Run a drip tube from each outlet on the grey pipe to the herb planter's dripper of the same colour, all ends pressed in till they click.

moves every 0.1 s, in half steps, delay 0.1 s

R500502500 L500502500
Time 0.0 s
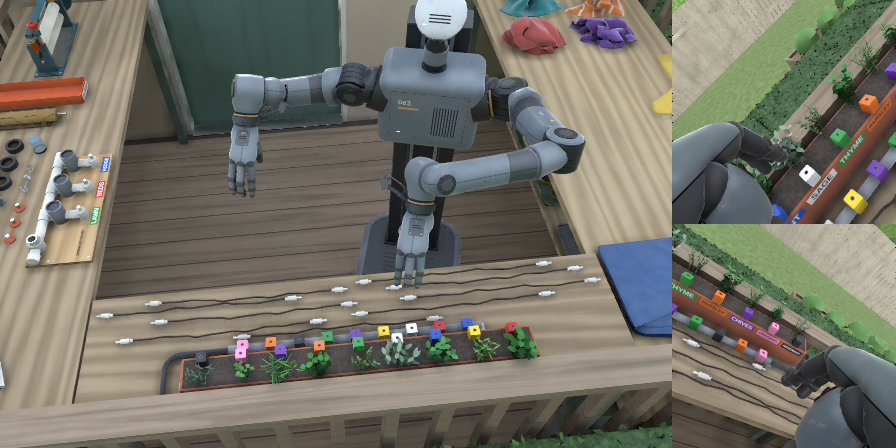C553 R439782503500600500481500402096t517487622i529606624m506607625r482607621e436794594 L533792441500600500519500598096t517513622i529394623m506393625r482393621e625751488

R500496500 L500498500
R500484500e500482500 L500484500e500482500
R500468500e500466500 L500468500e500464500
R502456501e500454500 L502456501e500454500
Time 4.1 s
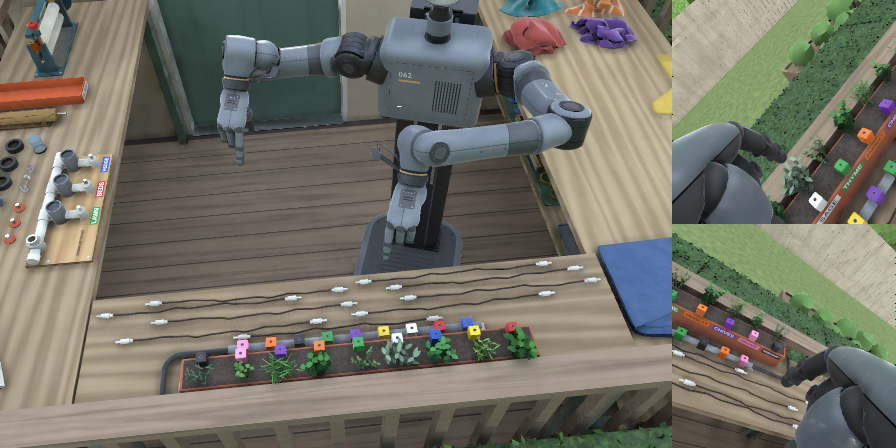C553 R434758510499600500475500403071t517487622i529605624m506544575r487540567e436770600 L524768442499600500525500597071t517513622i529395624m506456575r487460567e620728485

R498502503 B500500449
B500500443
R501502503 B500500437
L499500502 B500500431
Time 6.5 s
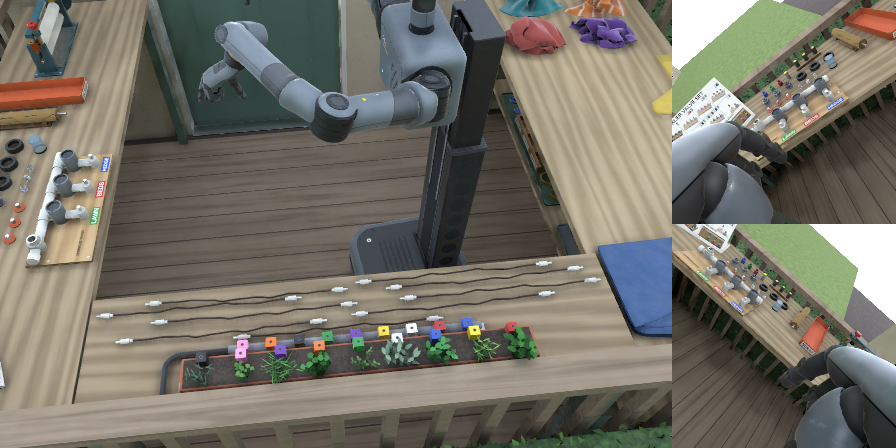C553 R437758673500600500402500482071t517487622i529605624m506544575r487540567e520771709 L414768563500600500598500518071t517513622i529395624m506456575r487460567e492728495

B504500499
B514500500
B526500500
B536500500
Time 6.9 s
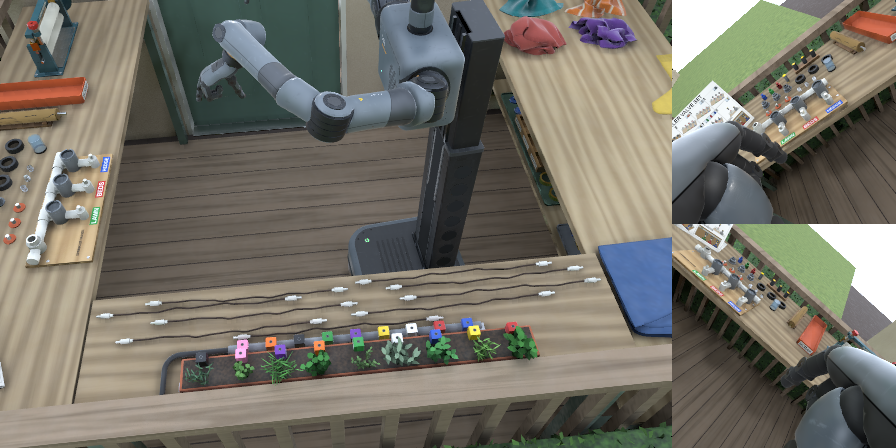C553 R436758673499600500402499482071t517487622i529605624m506544575r487540567e519771709 L412767563500600501598500517071t517513622i529395624m506456575r487460567e489728495

B546500500
B554500500
B560500499
B563500499
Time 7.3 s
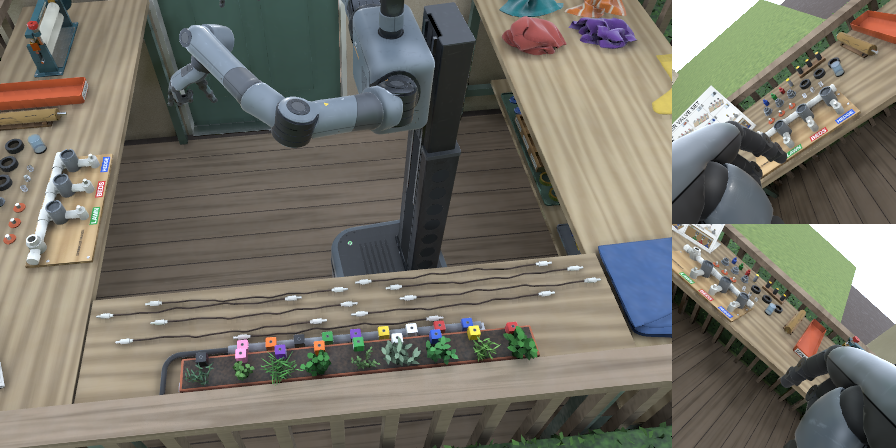C553 R414758669500600500402500482071t517487622i529605624m506544575r487540567e501771706 L390768560500600501598500517071t517513622i529395624m506456575r487460567e470728492

B564500499
B564500499
B561500499
B555500499
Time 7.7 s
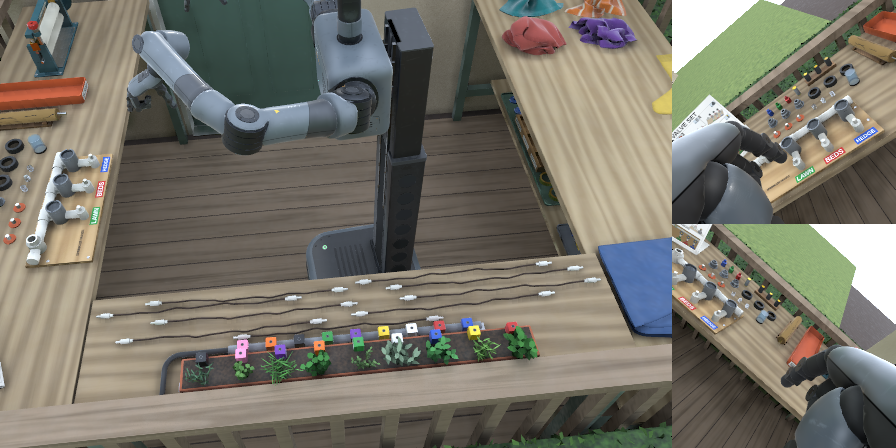C553 R387759665500600500402500483071t517487622i529605624m506544575r487540567e474771701 L362768555500600501599500517071t517513622i529395624m506456575r487460567e443728487

B548500499
B539500500
B530500500
B518500500
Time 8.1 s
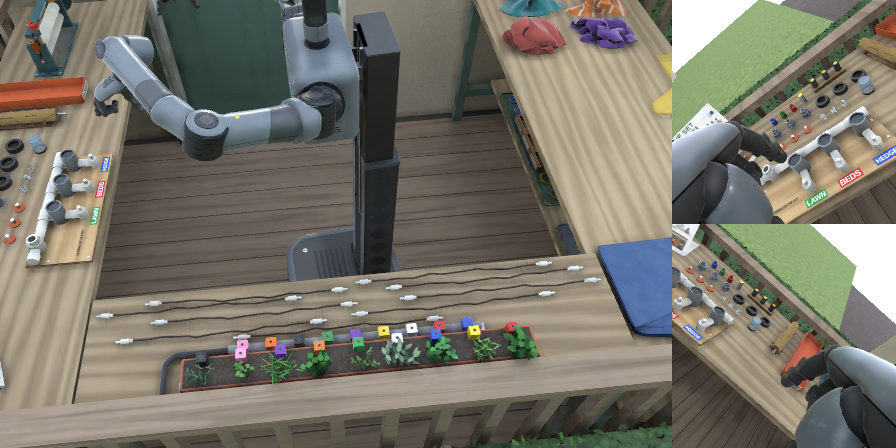C553 R367759661500600500401500483071t517487622i529605624m506544575r487540567e453771698 L343769552501600501599499517071t517513622i529395624m506456575r487460567e422728483

hold
B501500504
B499500510
B500500517
